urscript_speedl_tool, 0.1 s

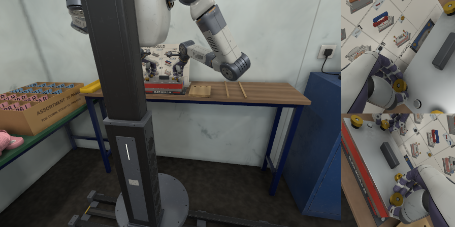R 32 312 1107, 0 100 0, -39 0 92, 28, tips 15 25 124, 21 68 125, 4 68 125, -13 68 122, -27 71 110. L -150 311 1235, 1 100 0, -64 1 -77, 27, tips 15 -26 125, 21 -68 125, 4 -68 125, -12 -68 122, -28 -70 110. Base. Camera 1234, -2 45 89, 100 5 0

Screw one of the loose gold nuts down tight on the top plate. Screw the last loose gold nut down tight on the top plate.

speedl(in_tool([0.000, 0.000, 0.000, 0.00, 0.00, 0.00]), a=5) # right
rq_move(210) # right
set_thumb([0.010, 0.092, -0.030]) # right
set_index([0.000, -0.042, -0.010]) # right
set_middle([0.000, -0.023, -0.009]) # right
set_ring([0.000, -0.014, 0.001]) # right
set_little([0.000, -0.012, 0.000]) # right
speedl(in_tool([0.000, 0.000, 0.000, 0.00, 0.00, 0.00]), a=5) # left
rq_move(213) # left
set_thumb([0.010, -0.104, -0.020]) # left
set_index([0.000, 0.041, -0.009]) # left
set_middle([0.010, 0.042, -0.010]) # left
set_ring([0.000, 0.015, 0.000]) # left
set_little([-0.001, 0.015, 0.001]) # left
set_base([0.000, 0.000, 0.00])
